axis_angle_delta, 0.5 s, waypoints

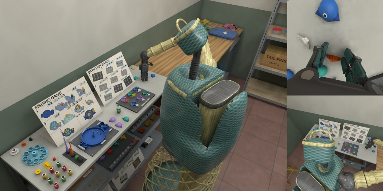R 731 -283 17, 0 0 -100, -87 50 0, 50. Camera -512 903 1137, 57 -55 -61, -67 -74 3

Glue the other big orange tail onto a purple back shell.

position: 0.0 0.0 -0.3; gripper: 4.1
